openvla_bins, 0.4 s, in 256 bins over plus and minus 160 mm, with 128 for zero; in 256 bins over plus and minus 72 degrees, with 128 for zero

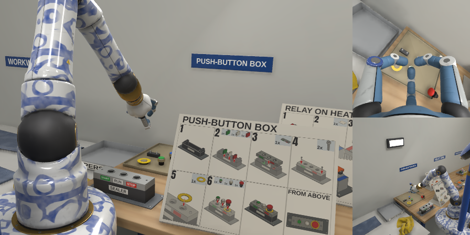R -109 3 1191, 18 44 88, 95 15 -27, 16, tips 0 -16 133, 14 8 133, -14 8 133. Base. Camera 468, 3 -97 -23

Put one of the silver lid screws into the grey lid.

128 128 128 128 128 128 28 128 128 128 128 128 128 128 128 128 140 132 129
